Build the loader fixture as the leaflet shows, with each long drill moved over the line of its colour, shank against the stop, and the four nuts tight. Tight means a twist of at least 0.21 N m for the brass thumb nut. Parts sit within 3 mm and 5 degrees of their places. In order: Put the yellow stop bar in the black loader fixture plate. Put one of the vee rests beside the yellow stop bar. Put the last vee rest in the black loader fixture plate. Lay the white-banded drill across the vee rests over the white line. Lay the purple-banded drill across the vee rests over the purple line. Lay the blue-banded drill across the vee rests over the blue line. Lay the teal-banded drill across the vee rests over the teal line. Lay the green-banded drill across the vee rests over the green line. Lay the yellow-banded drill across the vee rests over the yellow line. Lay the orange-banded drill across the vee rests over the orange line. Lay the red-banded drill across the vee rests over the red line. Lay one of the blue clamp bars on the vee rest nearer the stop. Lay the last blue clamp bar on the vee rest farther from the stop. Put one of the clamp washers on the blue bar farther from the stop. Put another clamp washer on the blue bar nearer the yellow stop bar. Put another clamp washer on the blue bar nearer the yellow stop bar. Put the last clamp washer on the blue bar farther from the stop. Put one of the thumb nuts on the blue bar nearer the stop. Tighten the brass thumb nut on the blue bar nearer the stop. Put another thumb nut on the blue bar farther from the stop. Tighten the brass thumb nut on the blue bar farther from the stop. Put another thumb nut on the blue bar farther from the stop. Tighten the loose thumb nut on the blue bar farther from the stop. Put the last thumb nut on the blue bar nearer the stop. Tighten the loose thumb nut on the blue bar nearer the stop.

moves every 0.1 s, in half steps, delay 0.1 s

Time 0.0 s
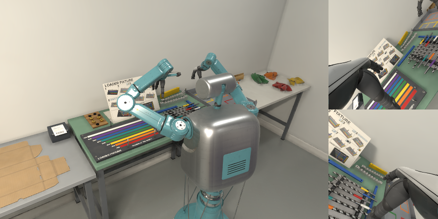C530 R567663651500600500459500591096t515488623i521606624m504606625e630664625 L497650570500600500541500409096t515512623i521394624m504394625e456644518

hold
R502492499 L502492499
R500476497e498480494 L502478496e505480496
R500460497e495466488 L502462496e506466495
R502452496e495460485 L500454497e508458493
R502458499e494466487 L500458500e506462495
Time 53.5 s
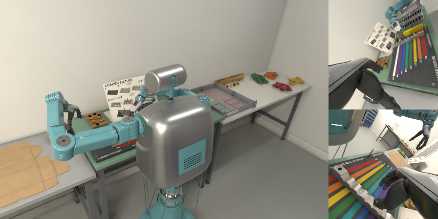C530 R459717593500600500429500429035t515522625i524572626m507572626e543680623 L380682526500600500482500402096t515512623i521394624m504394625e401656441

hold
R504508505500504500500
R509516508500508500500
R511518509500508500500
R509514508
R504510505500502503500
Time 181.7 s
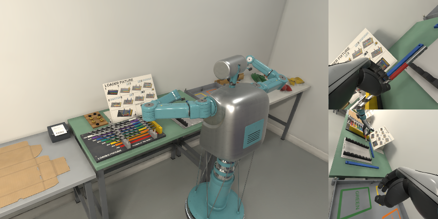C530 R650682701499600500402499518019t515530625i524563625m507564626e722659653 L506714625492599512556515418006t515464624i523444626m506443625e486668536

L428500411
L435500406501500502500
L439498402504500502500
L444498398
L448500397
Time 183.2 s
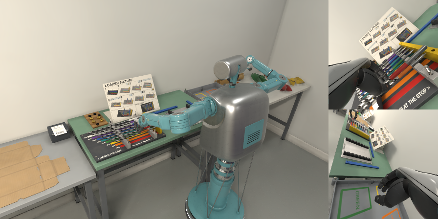C530 R651682701499600500402499518019t515530625i524563625m507564626e722659653 L467716559489598517556521420006t515464624i523444626m506443625e523644478

L501500502
hold
hold
L500498500
Lt502480492m499508496
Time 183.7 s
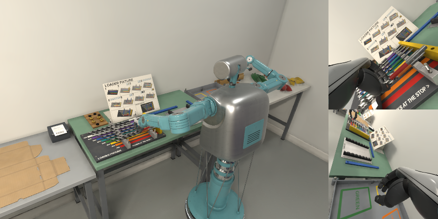C530 R650682701499600500402499518019t515530625i524563625m507564626e722659653 L467717559489598517556520420006t515464624i523444626m506443625e522644478

hold
L501510502
L501528504
L502540506500498500500
L504542507
L505536506
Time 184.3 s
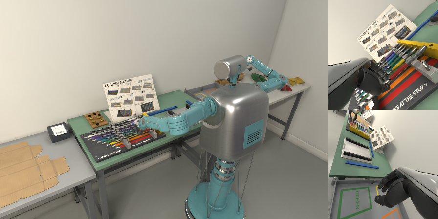C530 R650682701499600500402499518019t515530625i524563625m507564626e722659653 L468722560489598517557520420006t515463624i523444626m506442625e521648478

L507526505
L508514506
L510504505
L508502503500500500500
hold
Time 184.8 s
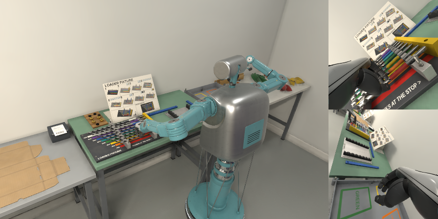C530 R651682701499600500402499518019t515530625i524563625m507564626e722659653 L469728561488598517557521420005t515464624i523444626m506443625e520654477

hold
hold
L501502502t501490497i499505499m500504499
Lt500501500i500501500m500501500
Li500499500m500499500
Lt500501500i500499500m500498500
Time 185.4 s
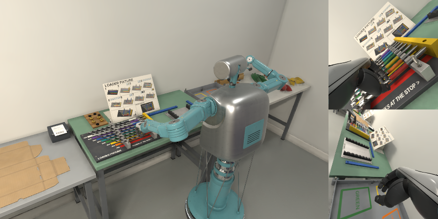C530 R651682701499600500402499518019t515530625i524563625m507564626e722659653 L470728562488598517557521421008t514465624i524443626m506442626e520655477

Lt500501500i500498500m500497500
Lt500502500i500498500m500497500
Li500498499m500496500
hold
L498502501
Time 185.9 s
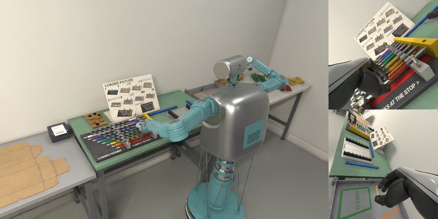C530 R651682701499600500402499518019t515530625i524563625m507564626e722659653 L470728562488598517557521421012t514467624i524440626m506441624e520655477

Lm500496501
hold
Lm500495501
L500490503
L502468506500502500500m500495502
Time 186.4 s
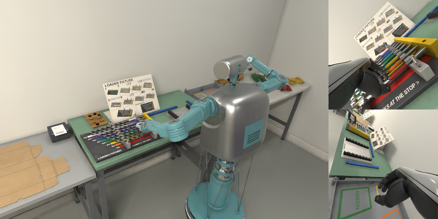C530 R651682701499600500402499518019t515530625i524563625m507564626e722659653 L470728562488598517557521420013t514468624i524439625m506440624e520654477

L520458523499508498500
L549462550499520498500i500499500m500502500e489492509
L568474573496528498500t501500500
L573478582496530498500
L576486582496532498500t501501500i500499500
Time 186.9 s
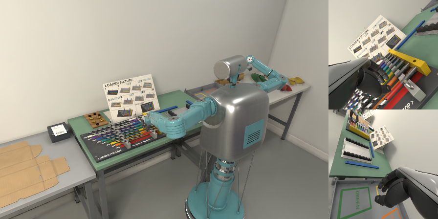C530 R651682701500600500402499518019t515530625i524563625m507564626e722659653 L480719573491598517545519413015t514468624i524439625m506438625e518652479

L578490581497532497500m501500500
L576494582496532498500t500502500i500498500m501499500
L576498582496532498500
L578500584496532498500t500502500i500498500m500498500
L578500584497532500500
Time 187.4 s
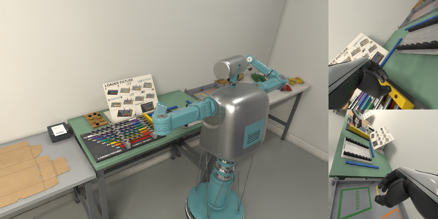C530 R650682701500600500402500518019t515530625i524563625m507564626e722659653 L501717594498599514518514403018t515469624i524437625m507437625e504657491

L578498584497532500500t500502500i500498500m500498500
L578500584496530498500
L578500584497530500500t500502500i500498500m500498500e455530616
L578500584497532500500e464522621
L576498582497532500500t500502500i500498500m500498500
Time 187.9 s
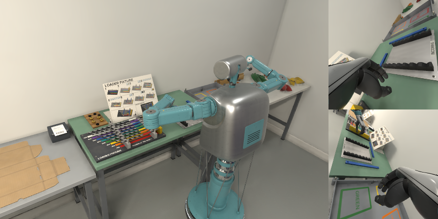C530 R650682701500600500402500518019t515530625i524563625m507564626e722659653 L521717616501599511490511401023t515472624i524434625m507434625e489666517

L576500582496532501500
L578500584497532503500t501502500i500498500m500498500
L579498582498532501500
L579498582497532500500t500503500i500498500m500498500e519504623
L579498582497530500500t500502500m500498500e528498621
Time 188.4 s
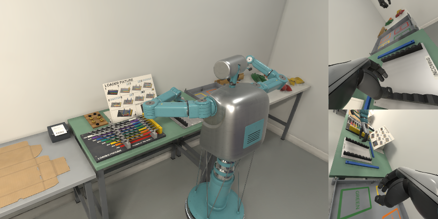C530 R650682701500600500402500518019t515530625i524563625m507564626e722659653 L542717637503600507462507408027t515474624i524432625m507432625e487671551

L578500584497530503500t500502500i500498500m500498500e538498618
L578502584497532503500e549500611
L578506581498532501500t500502500i500498500m500498500e558500606
L578514581498530501500i500499500e567508598
L575524581500530503500e575516593
